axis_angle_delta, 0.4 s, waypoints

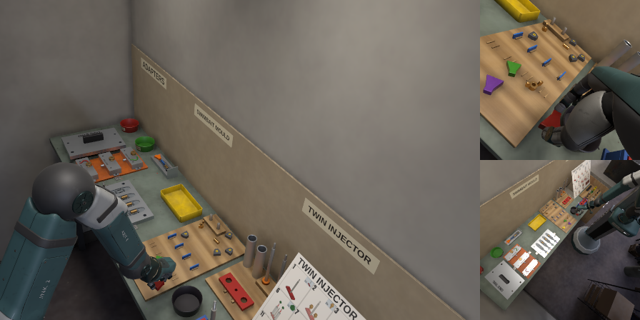R 252 -397 87, 14 8 -99, 18 -98 -5, 14, tips 15 28 125, 15 69 125, 6 45 63. Base. Camera -430 -78 1069, 63 -53 -57, -57 -81 12

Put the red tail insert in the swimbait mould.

position: -0.5 0.0 0.2; rotation: -0.17 -0.62 -0.76 13.8; gripper: 0.0; thumb: 0.1 1.0 -0.2; index: 0.1 -1.0 -0.2; middle: 0.0 -0.1 0.0
base: 0.0 0.0 0.0
